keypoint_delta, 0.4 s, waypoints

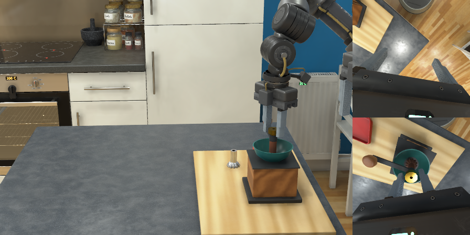R 246 521 1346, -1 100 0, 57 0 -82, 37. L 358 364 993, 0 100 0, 43 0 -90, 110. Camera 1623, -1 34 94, 100 2 0

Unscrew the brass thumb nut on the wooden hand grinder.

R500499500521500470478500530 L500500500
